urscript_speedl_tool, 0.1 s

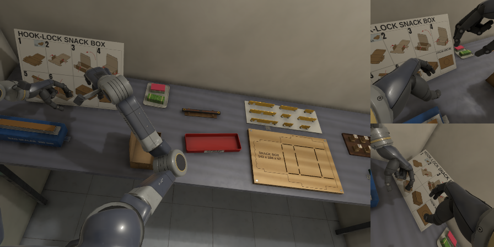R -237 670 581, -19 95 26, -56 -33 76, 51, tips 15 14 125, 24 79 126, 6 80 125, -10 40 66, -21 39 59. L -362 741 566, 56 83 -3, -15 6 -99, 50, tips 15 -14 125, 24 -79 126, 6 -80 125, -10 -41 66, -21 -39 60. Base. Camera 884, 12 82 56, 99 -15 0

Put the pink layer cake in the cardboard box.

speedl(in_tool([-0.212, -0.062, 0.091, 0.12, -0.08, 0.47]), a=5) # right
rq_move(120) # right
set_thumb([0.000, 0.000, 0.000]) # right
set_index([0.000, 0.000, 0.000]) # right
set_middle([0.000, 0.000, 0.000]) # right
set_ring([0.000, 0.000, 0.000]) # right
set_little([0.000, 0.000, 0.000]) # right
speedl(in_tool([0.091, 0.070, 0.079, 0.02, -0.01, -0.19]), a=5) # left
rq_move(122) # left
set_thumb([0.000, 0.000, 0.000]) # left
set_index([0.000, 0.000, 0.000]) # left
set_middle([0.000, 0.000, 0.000]) # left
set_ring([0.000, 0.000, 0.000]) # left
set_little([0.000, 0.000, 0.000]) # left
set_base([0.000, 0.000, 0.00])
